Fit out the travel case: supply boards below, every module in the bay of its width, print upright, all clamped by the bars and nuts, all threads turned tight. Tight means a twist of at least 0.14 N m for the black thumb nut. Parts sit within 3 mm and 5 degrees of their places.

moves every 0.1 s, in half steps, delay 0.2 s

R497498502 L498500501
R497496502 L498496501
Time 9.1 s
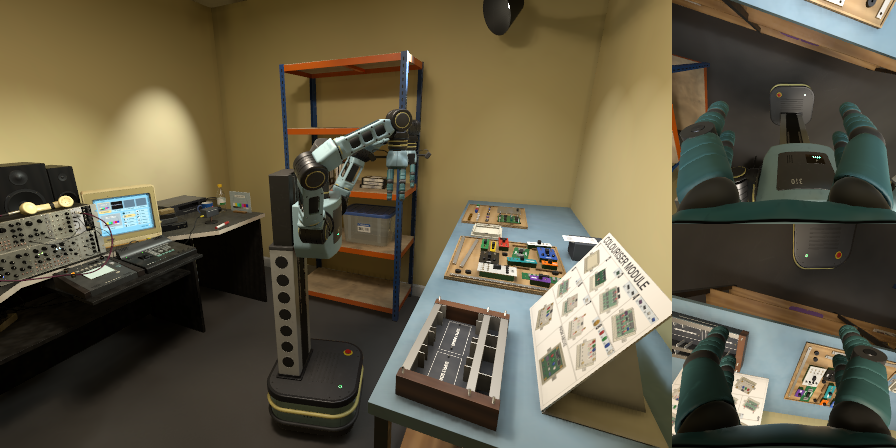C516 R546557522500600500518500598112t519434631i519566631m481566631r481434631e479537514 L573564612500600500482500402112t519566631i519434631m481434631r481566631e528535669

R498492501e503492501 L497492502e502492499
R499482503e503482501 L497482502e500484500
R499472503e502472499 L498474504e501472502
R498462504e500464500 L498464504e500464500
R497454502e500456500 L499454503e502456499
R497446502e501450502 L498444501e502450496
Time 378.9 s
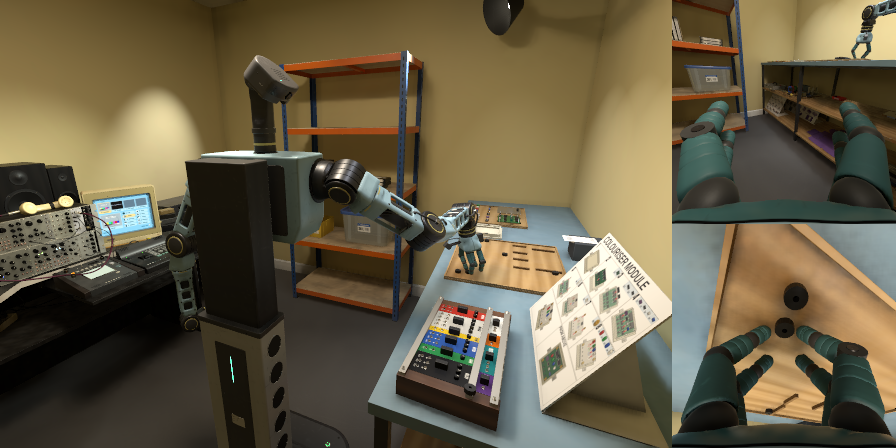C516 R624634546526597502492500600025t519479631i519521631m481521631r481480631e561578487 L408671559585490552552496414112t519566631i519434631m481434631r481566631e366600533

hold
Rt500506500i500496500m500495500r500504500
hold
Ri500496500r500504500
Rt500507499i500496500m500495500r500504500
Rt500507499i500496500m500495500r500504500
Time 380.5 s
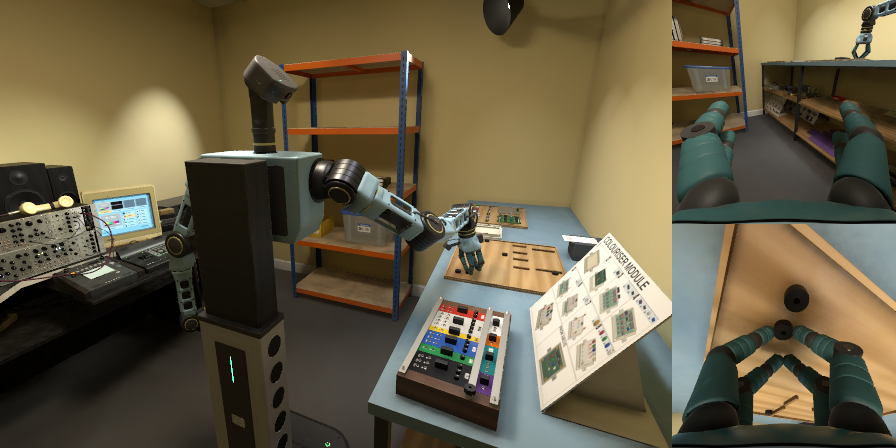C516 R624634546525597502492500600018t519483631i519517631m481506632r481492631e561578487 L408671559585490552552496414112t519566631i519434631m481434631r481566631e366600533

Rr500507496
R499498498i500492497m500492496
R499496496
R499490496
R499484496t500504499i500495498m500495498r500505498
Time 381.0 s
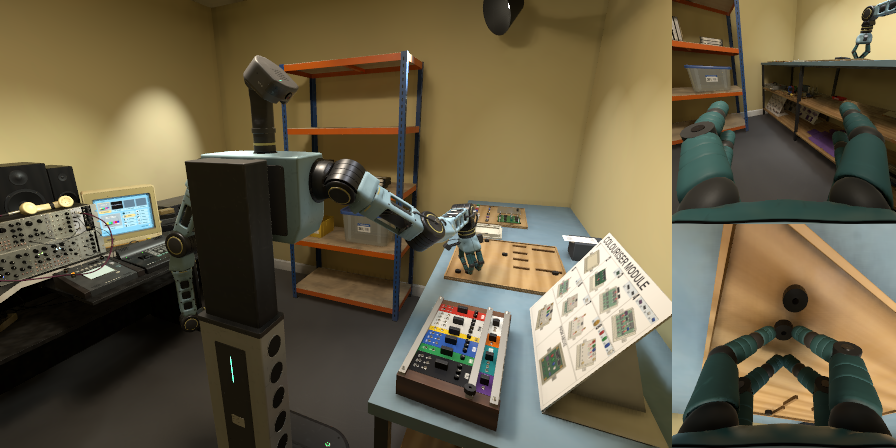C516 R624634546525597502492500600015t519484631i519516631m481505631r481493630e561578487 L408671559585490552552496414112t519566631i519434631m481434631r481566631e365600533

R497474488t500503499m500496498r500504498
R493462475
R488456443
R482454403501502502500i500495499r500504499
R475460370501496502500
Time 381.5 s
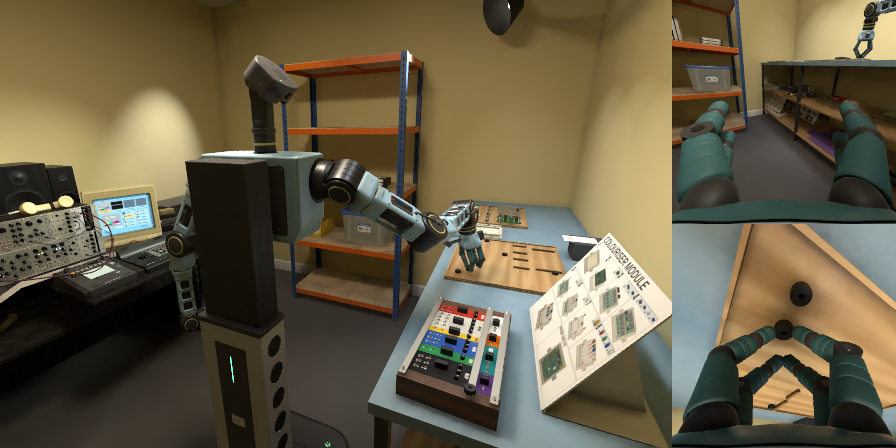C516 R623628543526597502492500600016t519484631i519516631m481505631r481492630e562578481 L408671559585490552552496414112t519566631i519434631m481434631r481566631e365600533

R470464353499488502500t500504499i500494498m500495497r500505498e491476341
R467468349499472502500i500493498m500494497r500506497e475472341
R465468350499454502500t500505499i500492497m500493497r500507497e451484354
R465470352498434501500i500491497r500507497
R465470350498418501500
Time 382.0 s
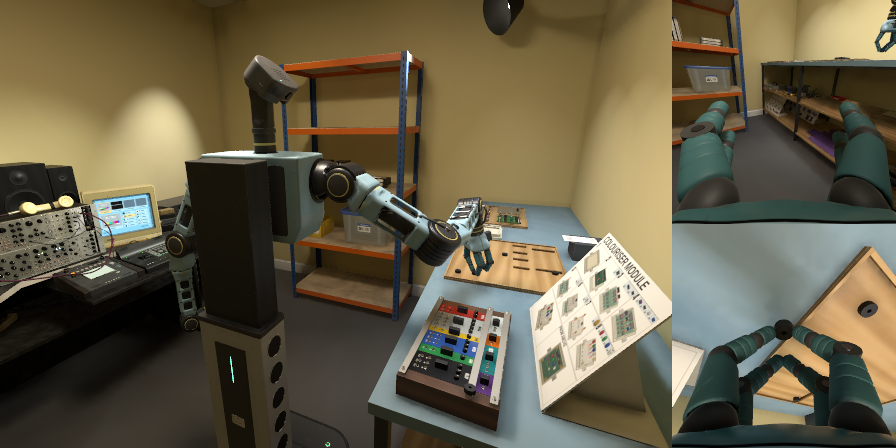C516 R616621511524597508474499597015t519484631i519516631m481505630r481493630e559575449 L408670559585490552552496414112t519566631i519434631m481434631r481566631e366600533

R464470348498404499500t500505498
R464470346498392499500i500492497
R461472349498384499500
R461474357498380499500
R465478379500392500500
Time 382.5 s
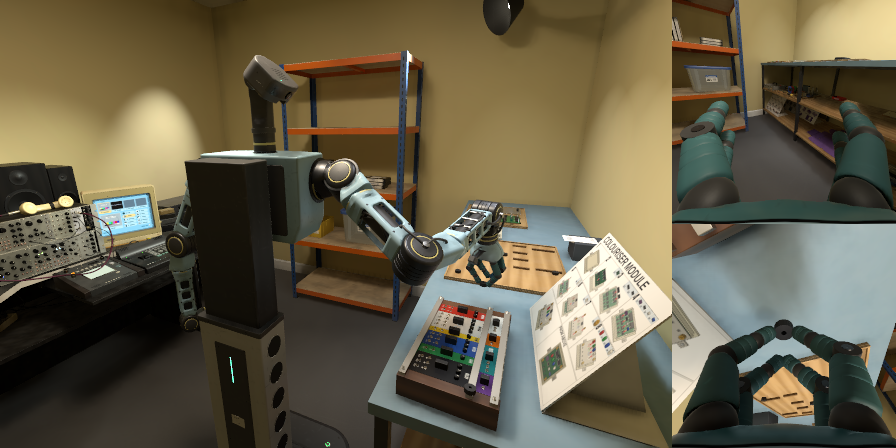C516 R608615479514597522416499553015t519485631i519516631m481505631r481493630e540576427 L408670558585490552552496414112t519566631i519434631m481434631r481566631e366600532

R472482404500412500500
R481488437500440500500
R489494466498466501500
hold
Rt500504499i500493498m500494498r500506498
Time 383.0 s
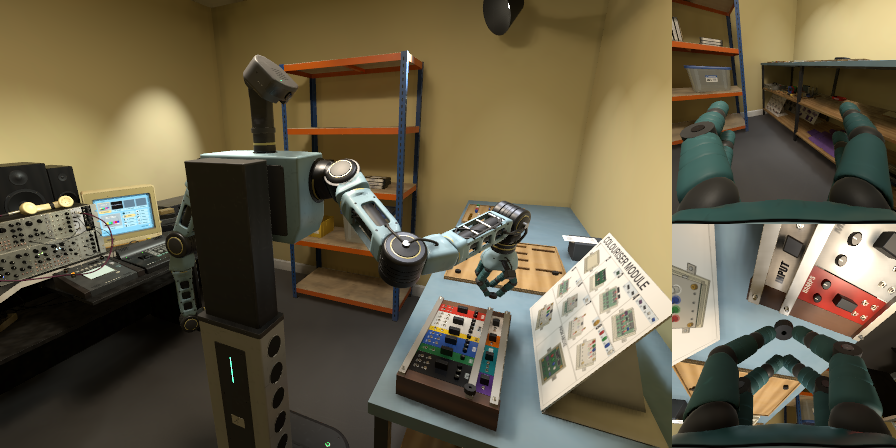C516 R603612464501596527400500506015t519485631i519516631m481505631r481493630e533572420 L408670558585490552552496414112t519566631i519434631m481434631r481566631e366600532

Rt500503499i500495498m500496498r500504498
hold
hold
hold
R499500502
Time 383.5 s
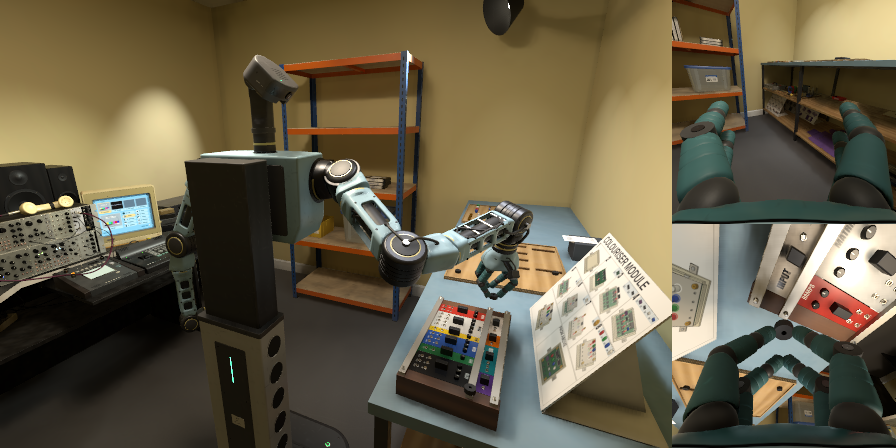C516 R603612463501597526400500504016t519484631i519516631m481505631r481492630e533572420 L408670558585490552552496414112t519566631i519434631m481434631r481566631e366600532

hold
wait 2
R497516505
R496530507
R496538507
R497536505
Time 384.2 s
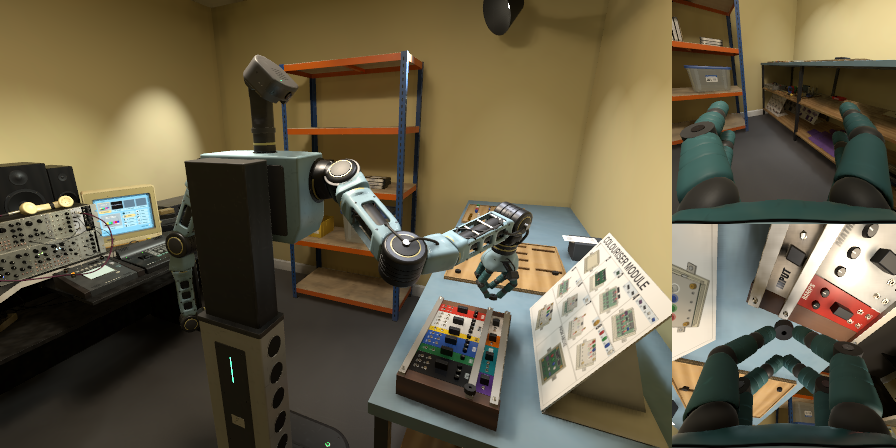C516 R603615464500597526400499504016t519484631i519516631m481505631r481492630e533572420 L408670558585490552552496414112t519566631i519434631m481434631r481566631e366600532

R497526503
R499518502
R498512501
R498510501
hold
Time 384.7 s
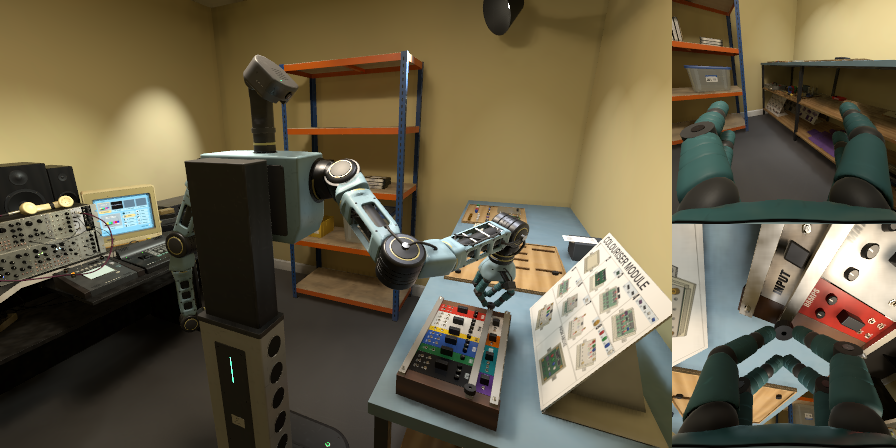C516 R603620465501597526400500504015t518484631i519516630m481505631r481492630e532574421 L408670558585490552552496414112t519566631i519434631m481434631r481566631e366600532

hold
hold
hold
R502500501500516500500
R504500501500536500500
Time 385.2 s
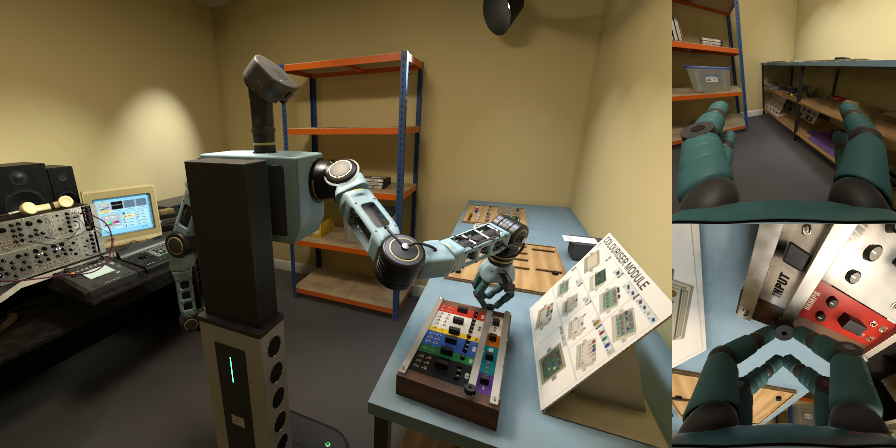C516 R602621464501597526400500504016t518484631i519516631m481505631r481492630e532574421 L408670558585490552552496414112t519566631i519434631m481434631r481566631e366600532

R508500498500574500500
R512500497499606498500
R513500494499630498500
R512500491500638500500i500493498m500495498r500505498
R509500489500642500500t500504499i500492498m500494497r500506498
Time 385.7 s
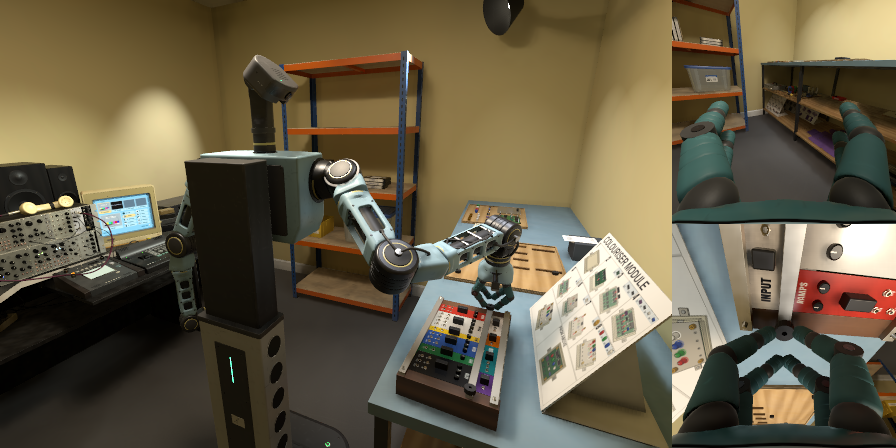C516 R605621464515597521417500556016t518485631i519516631m481505631r481492630e527578422 L408670558585490552552496414112t519566631i519434631m481434631r481566631e366600532

R509500487500642500500i500491498m500493497r500507498
R505498486500642500500t500505499
R502500483500642500500r500507497
R498500484500642500500
R494500485500642500500i500492497e524540556
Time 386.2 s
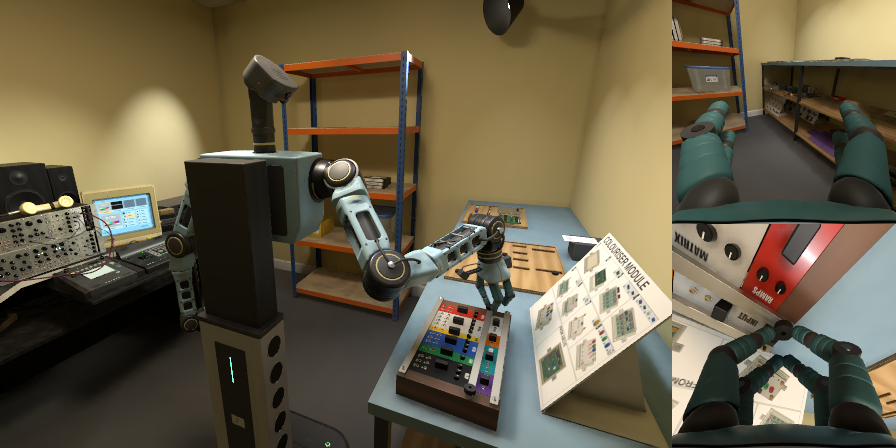C516 R606621460525597499507500600015t518484631i519515631m481505631r481493631e526585427 L408670558585490552552496414112t519566631i519434631m481434631r481566631e366600532

R491500488498642501500e528540563
R489500489498642501500
R486500494498642501500e540504533
R484500496498640501500e550460484
R483498498498640501500e556428454
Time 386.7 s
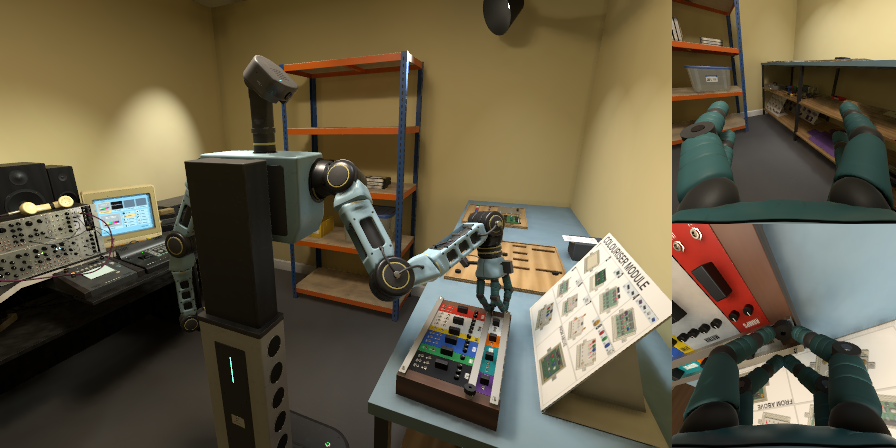C516 R604621456509597476594500535015t518484631i519515631m481505631r481493630e532592439 L408670559585490552552496414112t519566631i519434631m481434631r481566631e366600532

R482498501500642500500e551422453
R483500505500642500500e543434467
R484498509500642500500e533452483
R487498512500642500500e523470492
R490498515500642500500e514474490
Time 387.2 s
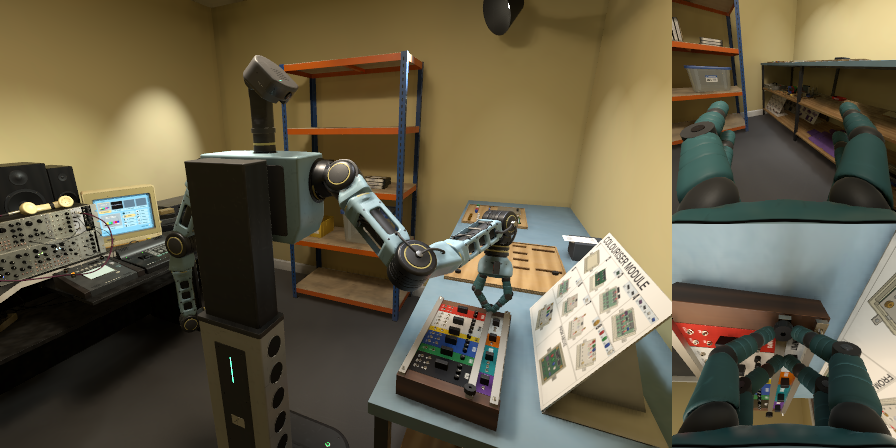C516 R600621457484597480578500437015t518484631i519515631m481505631r481493630e542579431 L408670558585490552552496414112t519566631i519434631m481434631r481566631e366600532

R492500517500642500500e507470481
R495498518500642500500e501464473
R499498519500642500500e492470471
R503498518500642500500e480492479
R505500517500642500500e470518490
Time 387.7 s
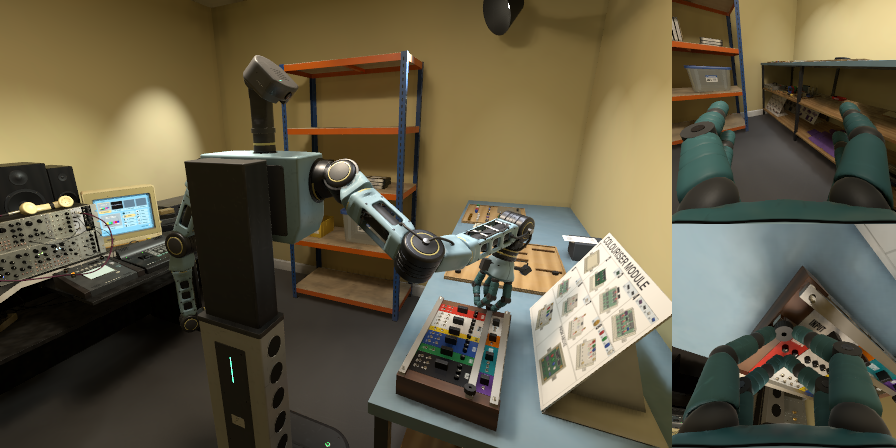C516 R598621460474597501495500400015t518485631i519516631m481505631r481493630e543572427 L408670558585490552552496414112t519566631i519434631m481434631r481566631e366600532

R506500515500634500500e464534497
R505500511500594500500
R504498507500550500500
hold
Rt501503498i499492497m500494497r500505497
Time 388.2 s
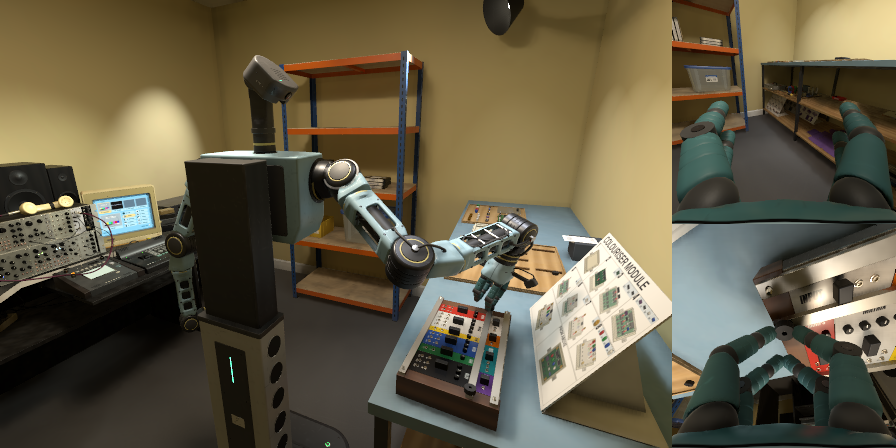C516 R600621463483597520423500437015t518485631i519516631m481505631r481493630e538577426 L408670558585490552552496414112t519566631i519434631m481434631r481566631e366600533

Rt501504498i499492497m500493497r500506497
Ri499491497r500507497
R498498501500496500500t500502500i499495499m500496499r500504499
R498498501500488500500t499500500i500499500m500501500r500500501
R497494497500460500500t499498500i500502500m500502500r500498500
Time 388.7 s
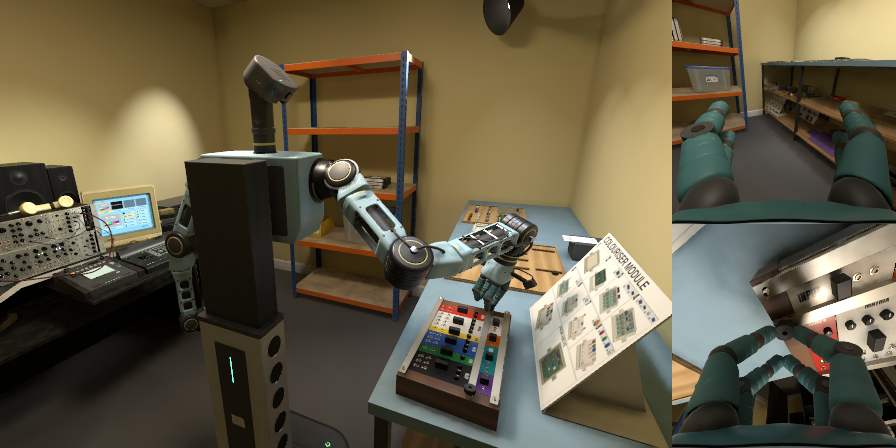C516 R600621463483597520423500436016t519485631i519517631m481505631r481493631e538577426 L408670558585490552552496414112t519566631i519434631m481434631r481566631e366600533

R494490493500420500500t500496500i500504500m500504500r500496500
R493486489500386500500t500494500i500506500m500512500r500490500
R492486486500368500500t500497500i500505499m500512500r500490500
R496488485500362500500i500501500e532452495
R498492484500360500500t500501500i500497500e525452493
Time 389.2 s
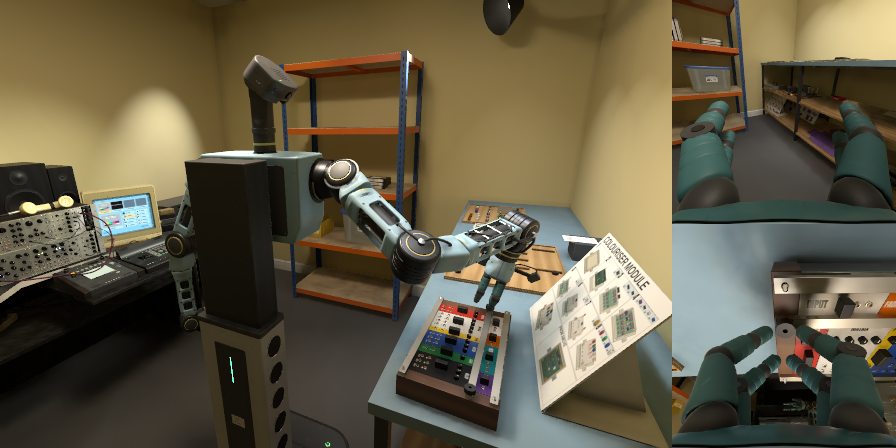C516 R598619461475597505480500402027t518479631i519523631m481516631r481483631e543571426 L408670558585490552552496414112t519566631i519434631m481434631r481566631e366600533

R500496484500360500500r500498500e521454492
R504498484500360500500e512462491
R509498487501360502500e505482495
R512498491501360502500e495500495
R512498492501362502500e483512492
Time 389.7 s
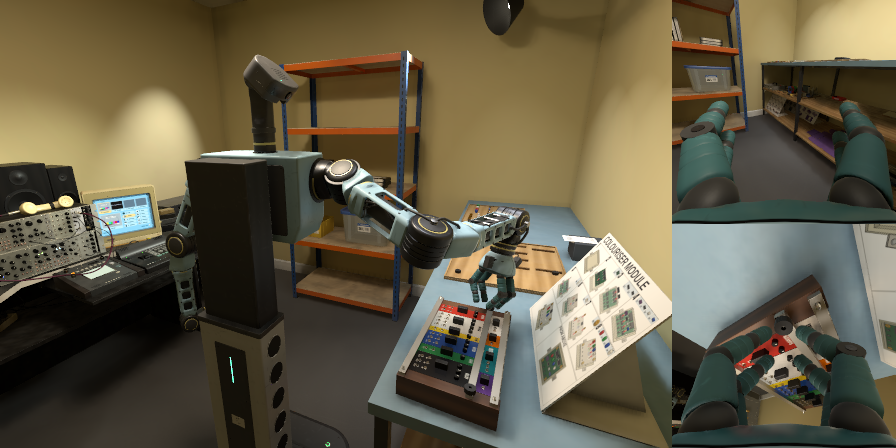C516 R599618457481597483567500425023t518480631i519520631m481519631r481481631e546563424 L408670559585490552552496414112t519566631i519434631m481434631r481566631e366600532

R513498494500362500500e474518488
R514498498500360500500e467522486
R515498502500360500500e459530486
R514500505500360500500e454538490
R513500509500360500500e448542492
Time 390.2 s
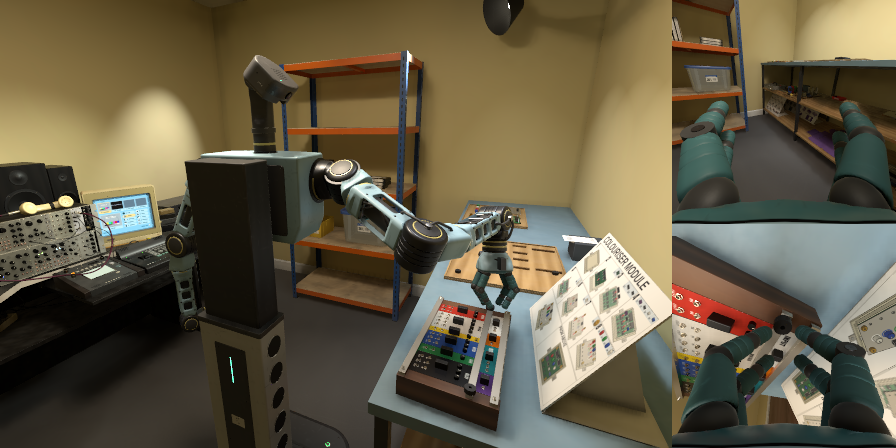C516 R603618456505597475598500519023t518480631i519519631m481519631r481481631e541567422 L408670558585490552552496414112t519566631i519434631m481434631r481566631e366600532

R511500511500360500500e449544495
R510498514499360498500e448544500
R506500515499362498500e452538501
R502500516499360498500e460526499
R500500516500360500500e471520502
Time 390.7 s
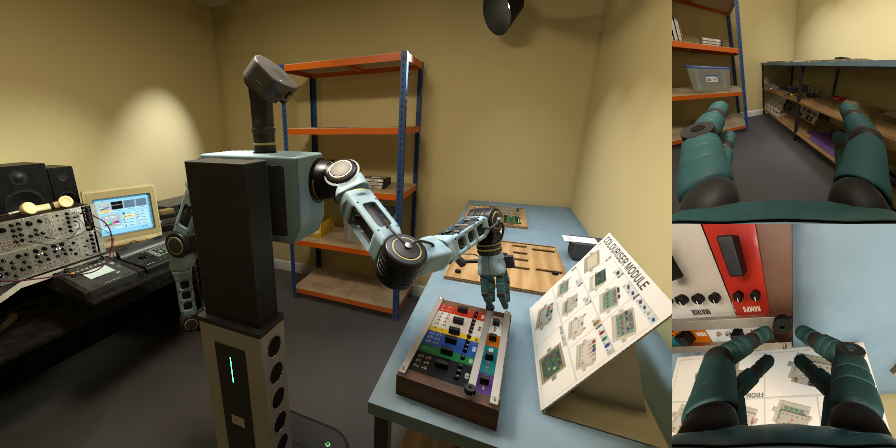C516 R606618459525597494525500597023t518480631i519519631m481519631r481481631e530576421 L408670558585490552552496414112t519566631i519434631m481434631r481566631e366600532

R497498518500360500500e483508498
R494498516500360500500e493510504
R490500515499360498500e502502501
R487502512501360498500e514490498
R486506510502360499500
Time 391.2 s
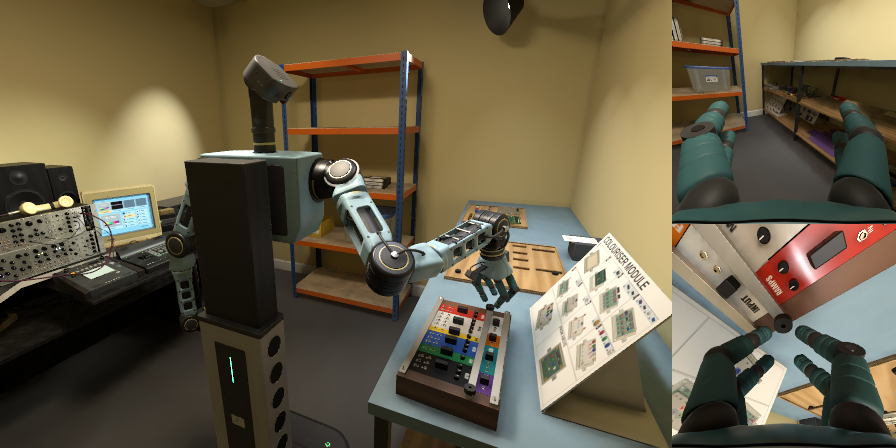C516 R605618463519597516437500578023t518480631i519519631m481519631r481481631e527578422 L408670558585490552552496414112t519566631i519434631m481434631r481566631e366600532

R485508506502360499500
R482510503500360500500
R486510502500384500500
R490506501500428500500
hold
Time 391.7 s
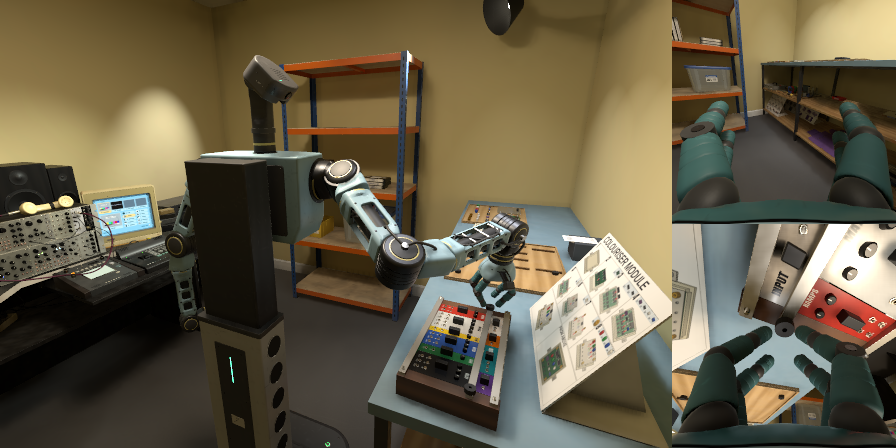C516 R602620464495597526402499483023t518480631i519519631m481519631r481481631e534572421 L408670558585490552552496414112t519566631i519434631m481434631r481566631e366600532

hold
R498498501
hold
Rt500505500i500495500m500496500r500505500
R501500502500506500500
R501502502500514500500t500505500i500498500m500496500
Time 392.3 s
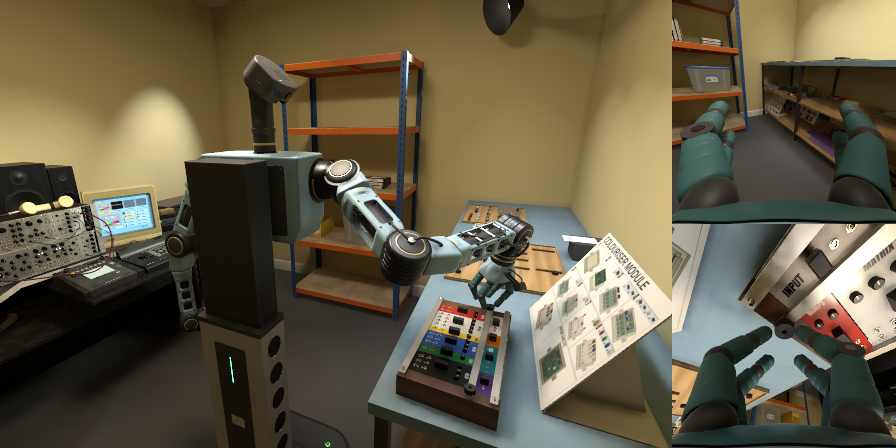C516 R601620464493597525403499475021t518481631i519519631m481519631r481481631e535571421 L408670558585490552552496414112t519566631i519434631m481434631r481566631e366600533

R502502501500522500500t500501499i500495498m500497499r500502499
R502502501499536498500t500504498i500489496m500493497r500507497
R508502500499570498500t500507497i500485494m500489495r500511495
R512500499500606500500
R515500496500634500500t500509497i500485494m500492497r500508497
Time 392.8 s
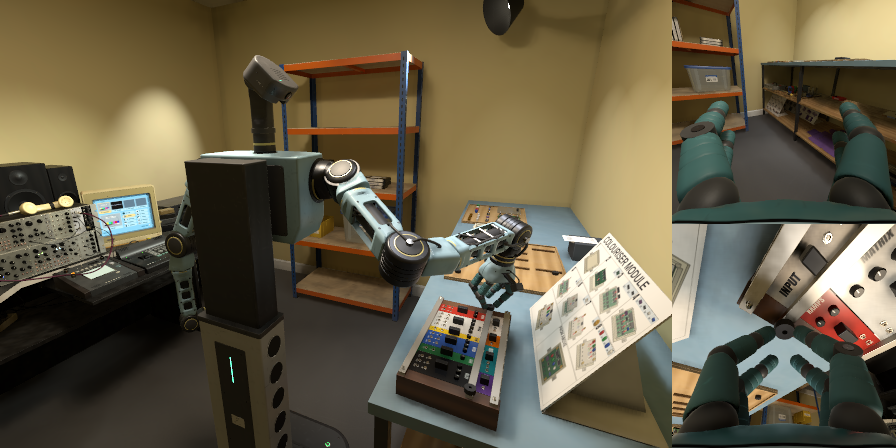C516 R602621464499597526400500497016t518484630i519516631m481510629r481490629e532573421 L408670558585490552552496414112t519566631i519434631m481434631r481566631e366600533

R515500494500644500500i500486495m500496499r500504499
R514500490500648500500
R511500489500648500500
R506500486500648500500
R504500484499648498500
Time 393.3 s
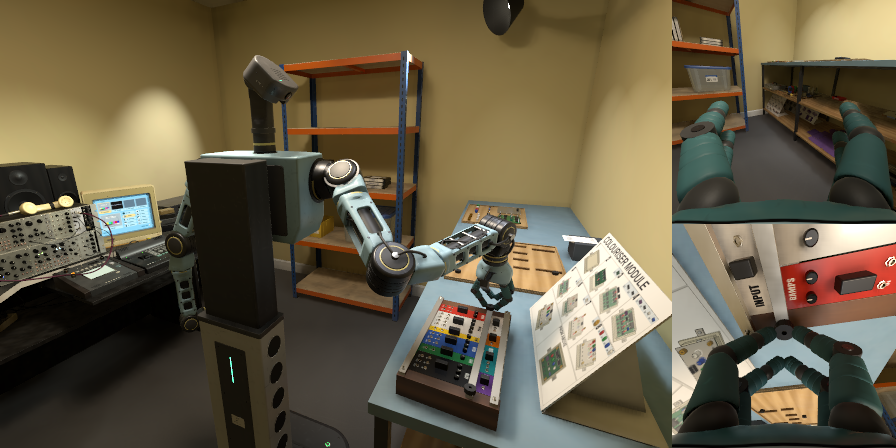C516 R606621462521597514446500584015t518485630i519516631m481507628r481494628e526580423 L408670558585490552552496414112t519566631i519434631m481434631r481566631e366600533

R500500484499648498500
R498498484500648500500e519542553
R494500485500648500500
R491500488500648500500
R487500491498648501500
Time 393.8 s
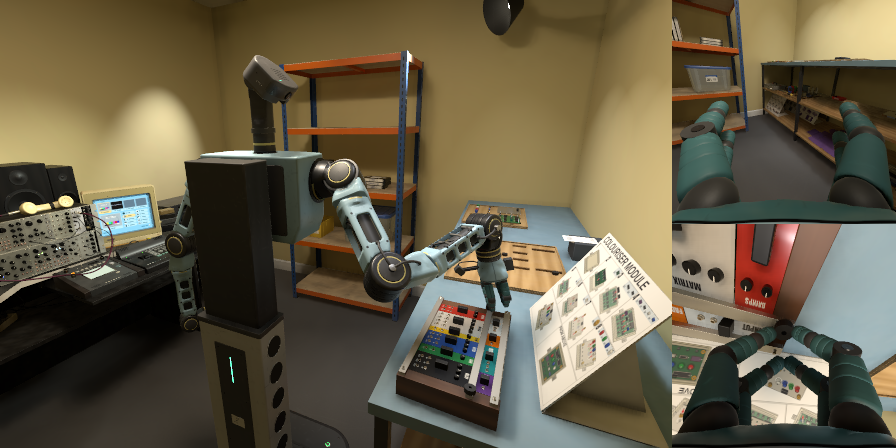C516 R606621458524597490539500592015t518485630i519516631m481507628r481494628e528589432 L408670558585490552552496414112t519566631i519434631m481434631r481566631e366600532

R484500494498650501500e548492522
R483498498498650501500e558448476
R481498499498648501500e558420449
R482498503500648500500e552424457
R483500507501648502500e543440474
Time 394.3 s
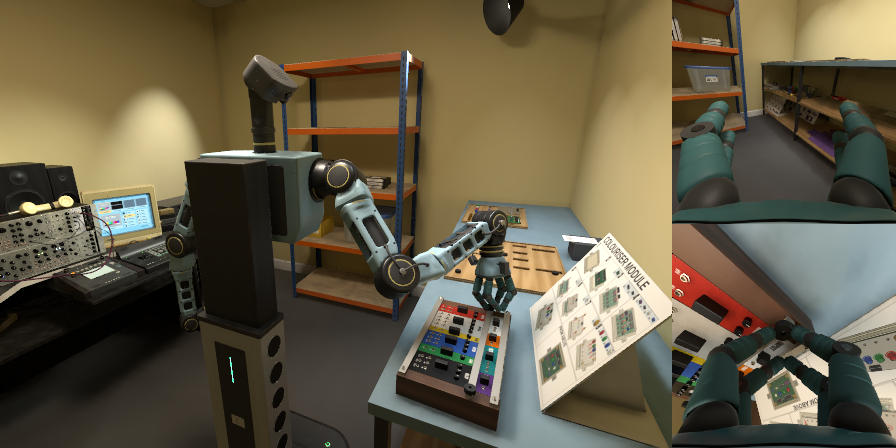C516 R603621456502597474600500507014t518484631i519515631m481507628r481494628e538586434 L408670559585490552552496414112t519566631i519434631m481434631r481566631e366600532

R485498512501648502500e530458488
R487498514501648502500e519464486
R490498517500648500500e513458478
R495498518500648500500e504454468
R499498519500650500500e494466471
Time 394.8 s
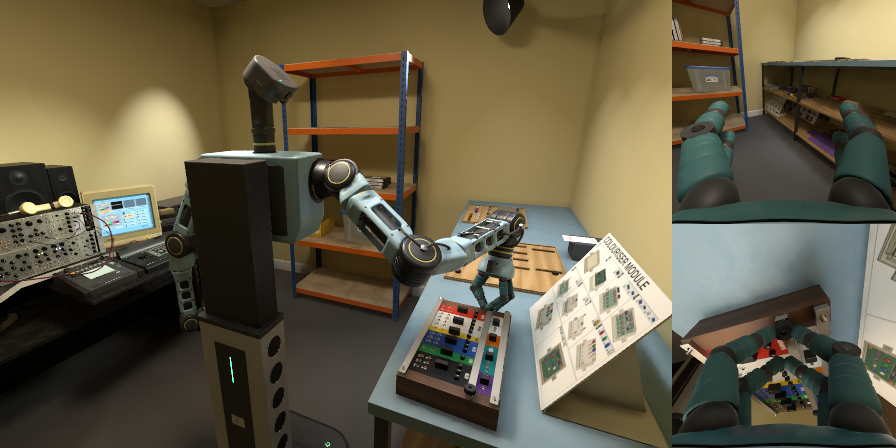C516 R598621458477597489543500410014t518484631i519515631m481507628r481494628e544575430 L408670558585490552552496414112t519566631i519434631m481434631r481566631e366600532

R501498520500650500500e481496482
R505498519502648499500e469526494
R509500516502640499500e463540500
R508500512502600499500
hold
